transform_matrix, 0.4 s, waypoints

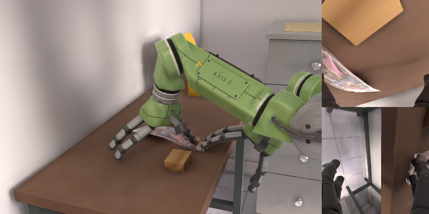R 507 106 743, 59 20 -78, 74 26 62, 126, tips 19 -75 146, 18 76 146, -18 76 145, -18 -74 147. L 654 226 788, 33 -4 -94, 32 95 7, 126, tips 18 101 127, 18 -104 127, -18 -103 128, -18 100 130. Base. Camera 138 773 1175, 62 -70 -35, -76 -65 -3
right matrix: -0.329 0.738 0.590 0.507 0.945 0.257 0.204 0.106 -0.001 0.624 -0.781 0.743; gripper: 0.126; thumb: 0.019 -0.075 0.146; index: 0.018 0.076 0.146; middle: -0.018 0.076 0.145; ring: -0.018 -0.074 0.147
left matrix: -0.889 0.319 0.329 0.654 0.325 0.945 -0.038 0.226 -0.323 0.073 -0.944 0.788; gripper: 0.126; thumb: 0.018 0.101 0.127; index: 0.018 -0.104 0.127; middle: -0.018 -0.103 0.128; ring: -0.018 0.100 0.130
base: 0.000 0.000 0.000

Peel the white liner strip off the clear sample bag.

right matrix: -0.303 0.751 0.586 0.507 0.953 0.239 0.186 0.107 0.000 0.615 -0.788 0.747; thumb: 0.018 -0.074 0.146; index: 0.018 0.068 0.149; middle: -0.018 0.067 0.149
left matrix: -0.888 0.318 0.333 0.653 0.329 0.944 -0.026 0.226 -0.322 0.087 -0.943 0.784; thumb: 0.018 0.102 0.126; index: 0.018 -0.100 0.130; middle: -0.018 -0.103 0.129; ring: -0.018 0.102 0.128
